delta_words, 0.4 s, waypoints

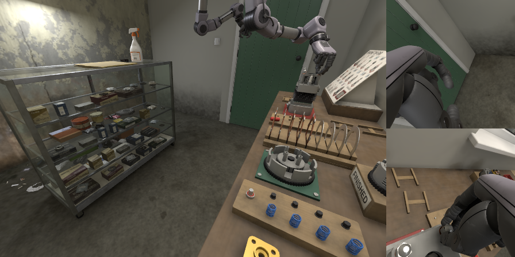R 631 110 836, 0 100 0, 14 0 -99, 6, tips 13 34 124, 21 56 126, 5 54 124, -12 42 56, -28 40 51. L 425 -54 1535, 0 100 0, -94 0 -33, 13, tips 15 -27 109, 23 -66 110, 5 -43 74, -11 -40 66, -27 -37 59. Base. Camera 1143, 0 46 89, 100 -1 0

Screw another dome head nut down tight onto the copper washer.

R right 1 up 1 cw 29 close 6t506521492i499486494m500493496r500501500l500500500 L right 0 tipaway 0 open 1t500500499i500500500m500500500r500500500l500500500 B500500500
